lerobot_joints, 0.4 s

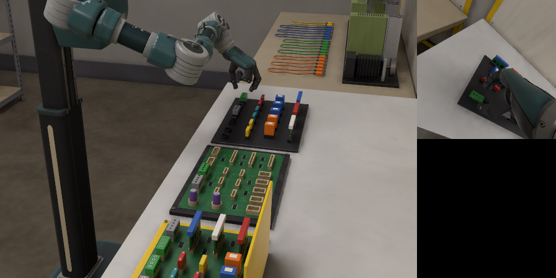R joints 65 -6 -89 91 28 -97 92, 457 227 68, 0 0 -100, 100 0 0, 39, tips 15 20 124, 24 73 126, 6 74 125, -10 40 66, -22 39 60. Torso joints 769. Base. Camera 791 -1431 697, -24 87 -44, 96 26 0
{"j1.pos": 65.2, "j2.pos": -6.1, "j3.pos": -88.8, "j4.pos": 91.0, "j5.pos": 28.2, "j6.pos": -96.8, "j7.pos": 92.0, "grip.pos": 40, "thumb_x.pos": 15.2, "thumb_y.pos": 20.2, "thumb_z.pos": 124.0, "index_x.pos": 23.8, "index_y.pos": 73.4, "index_z.pos": 125.7, "middle_x.pos": 5.9, "middle_y.pos": 74.1, "middle_z.pos": 125.3, "ring_x.pos": -10.0, "ring_y.pos": 39.8, "ring_z.pos": 66.3, "little_x.pos": -21.7, "little_y.pos": 39.0, "little_z.pos": 59.8, "t1.pos": 769.4, "forward.pos": 0.0, "left.pos": 0.0, "turn_left.pos": 0.0}

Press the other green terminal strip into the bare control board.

{"j1.pos": 64.5, "j2.pos": -7.3, "j3.pos": -89.7, "j4.pos": 88.9, "j5.pos": 27.3, "j6.pos": -95.4, "j7.pos": 92.4, "grip.pos": 41, "thumb_x.pos": 15.1, "thumb_y.pos": 19.9, "thumb_z.pos": 124.0, "index_x.pos": 23.9, "index_y.pos": 73.1, "index_z.pos": 125.6, "middle_x.pos": 5.8, "middle_y.pos": 74.3, "middle_z.pos": 125.2, "ring_x.pos": -10.0, "ring_y.pos": 40.3, "ring_z.pos": 66.2, "little_x.pos": -20.9, "little_y.pos": 39.0, "little_z.pos": 59.7, "t1.pos": 769.9, "forward.pos": 0.0, "left.pos": -0.1, "turn_left.pos": 0.0}
